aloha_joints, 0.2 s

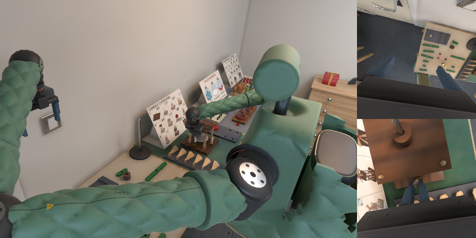R joints 40 75 -63 121 -127 93 -44, 568 -519 119, 0 -38 -93, -100 0 0, 12. L joints 110 58 -92 103 104 -103 45, 742 363 574, 0 0 -100, 0 -100 0, 110. Torso joints 770. Base. Camera -8 764 1051, 42 -75 -50, -85 -52 6
[1.925, 1.021, -1.599, 1.791, 1.810, -1.793, 0.794, 1.00, 0.692, 1.312, -1.097, 2.105, -2.223, 1.621, -0.767, 0.11, 0.770, 0.000, 0.000, 0.000]

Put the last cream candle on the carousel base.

[1.925, 1.021, -1.599, 1.791, 1.810, -1.793, 0.794, 1.00, 0.684, 1.309, -1.101, 2.100, -2.232, 1.611, -0.764, 0.00, 0.770, 0.000, 0.000, 0.000]
